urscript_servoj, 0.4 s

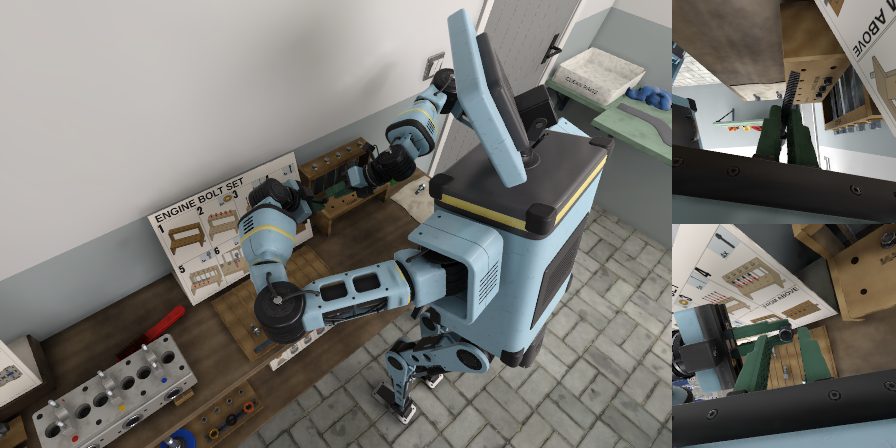R joints 119 -2 -97 109 51 -72 140, 415 173 233, 60 42 -68, -10 -80 -59, 30. L joints 88 65 -72 105 127 -66 97, 440 208 191, -8 -77 -63, 93 -29 24, 9. Torso joints 474. Base. Camera -86 753 1002, 42 -50 -76, -71 -70 7
servoj([2.0733, -0.0362, -1.6875, 1.8999, 0.8833, -1.2488, 2.4491]) # right
rq_move(186) # right
servoj([1.5361, 1.1271, -1.2651, 1.8402, 2.2164, -1.1515, 1.6866]) # left
rq_move(235) # left
set_torso([0.474])
set_base([0.000, 0.000, 0.0000])

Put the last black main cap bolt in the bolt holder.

servoj([2.0454, -0.0585, -1.7066, 1.8623, 0.8557, -1.2341, 2.4455]) # right
servoj([1.5361, 1.1275, -1.2653, 1.8395, 2.2157, -1.1520, 1.6849]) # left
rq_move(255) # left
